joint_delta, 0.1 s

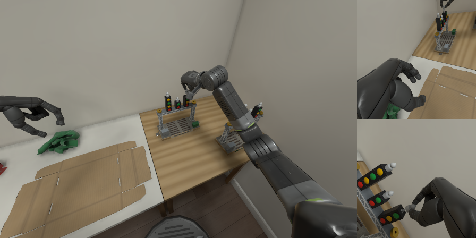R joints 60 21 -31 91 33 -69 -8, 666 -132 258, 49 -8 -87, 72 60 36, 2, tips 15 33 124, 16 57 125, 6 44 66, -10 42 58, -21 41 53. L joints 46 65 -5 104 95 -96 6, 421 355 299, -13 -24 -96, -90 45 1, 36, tips 15 -21 124, 24 -72 126, 6 -72 125, -10 -40 66, -22 -39 60. Torso joints 257. Base. Head -8 40. Camera 112 -9 590, 71 -10 -70, -13 -99 1

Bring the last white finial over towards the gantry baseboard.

R498501501503500499501498t500507498i501494498m500500500r500500500l500500500 L500500500500500500500501t500500500i500499500r500500500l500500500 B500500500
